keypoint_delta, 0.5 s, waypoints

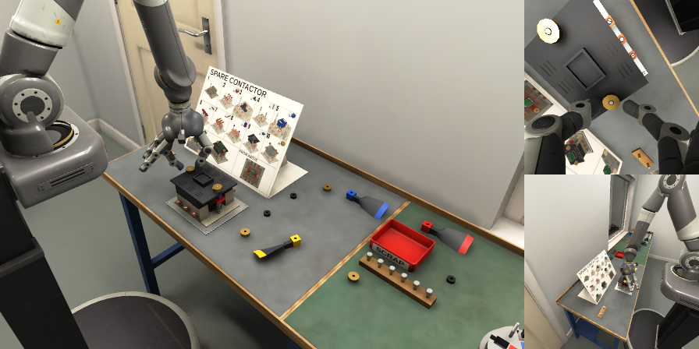R -224 704 997, 0 100 0, -100 0 -7, 31, tips 0 -28 176, 30 125 157, 0 26 178, -30 124 157. Base. Camera 831, -1 60 80, 100 1 0

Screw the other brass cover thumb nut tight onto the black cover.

R501511499498500523502499478t500500500i500500500m500499500r500500500
